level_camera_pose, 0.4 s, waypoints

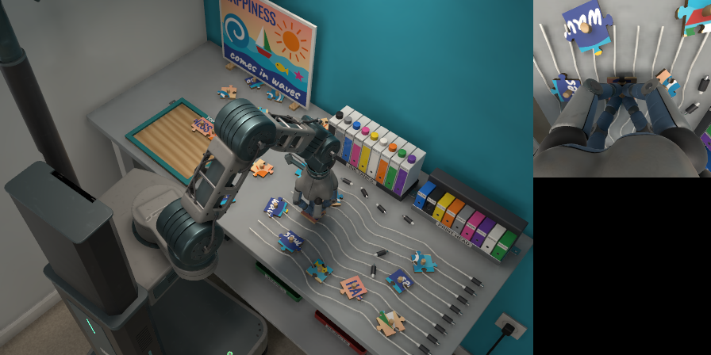R 138 1228 894, 1 100 0, 100 -1 5, 6, tips 0 -13 157, 13 0 157, 0 13 157, -13 0 157. Base. Camera 1270, 0 77 63, 100 -1 0
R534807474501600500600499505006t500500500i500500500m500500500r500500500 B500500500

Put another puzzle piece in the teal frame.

R525800483500600499594500535000t500509495i486500492m500485492r515500491
